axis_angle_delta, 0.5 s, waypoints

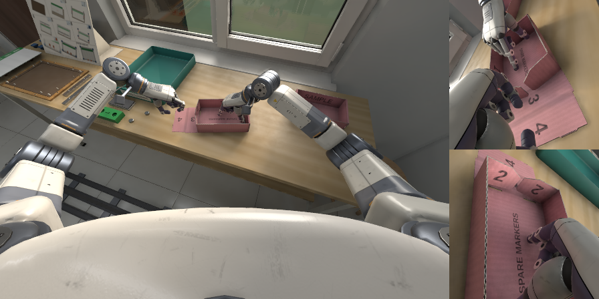R 562 -27 11, 1 1 -100, 46 89 1, 72, tips 14 -13 122, 15 104 124, 6 44 74, -10 40 66, -22 39 60. L 560 205 47, 1 -18 -98, -7 98 -18, 17, tips 17 -24 107, 17 -70 107, 6 -43 74, -10 -41 66, -22 -39 60. Base. Head 0 60. Camera 113 0 517, 50 0 -87, 0 -100 0

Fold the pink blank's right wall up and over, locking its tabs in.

right position: -0.1 -0.2 -1.4; rotation: -0.21 0.94 0.25 0.8; gripper: 7.0; thumb: 0.3 0.4 0.1; index: 0.2 0.6 -0.3; middle: 0.0 0.0 0.0; ring: 0.0 0.0 0.0; little: 0.0 0.0 0.0
left position: 0.1 0.6 -1.0; rotation: 0.20 -0.19 -0.96 3.7; gripper: 1.8; thumb: 0.0 0.0 0.0; index: 0.0 0.1 0.0; middle: 0.0 0.0 0.0; ring: 0.0 0.0 0.0; little: 0.0 0.0 0.0
